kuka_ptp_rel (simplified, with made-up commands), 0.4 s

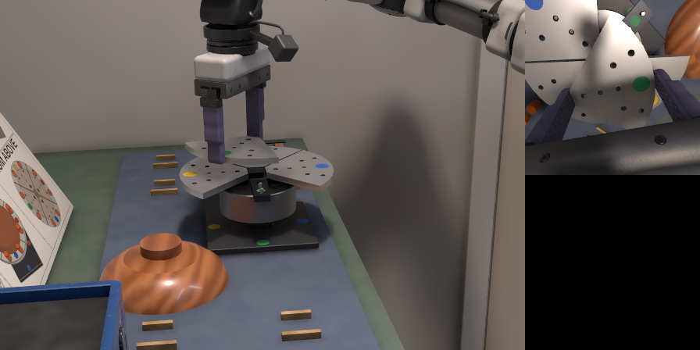R joints 59 99 -77 112 -76 98 -99, 685 -11 131, 0 1 -100, 43 90 1, 87. Torso joints 569. Camera 589 959 446, 6 -94 -35, -100 -6 -3

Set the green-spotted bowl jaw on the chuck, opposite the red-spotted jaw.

PTP_REL {A1 -4.66, A2 -1.57, A3 1.31, A4 5.26, A5 -0.23, A6 0.74, A7 -18.12}
GRIP(78.4)
